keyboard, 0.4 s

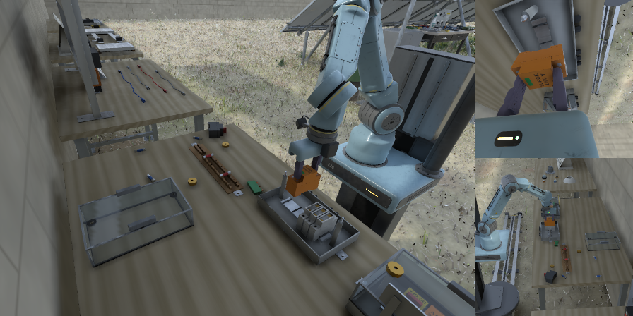R 212 375 526, 0 100 -1, 87 0 49, 44. Base. Camera 524, 3 56 83, 100 -5 0

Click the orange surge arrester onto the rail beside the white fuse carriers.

> d5 f54 s8 q2 x9
